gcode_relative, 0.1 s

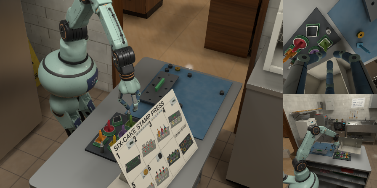R 439 -365 129, 17 -5 -98, 97 20 15, 23, tips 0 -20 146, 17 10 146, -17 10 146. Base. Camera 859 -1611 1211, -23 76 -61, 95 31 2

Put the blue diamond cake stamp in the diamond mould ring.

G91 G1 X1.8 Y15.9 Z16.2 A0.4 B0.8 C-1.8 S23.6
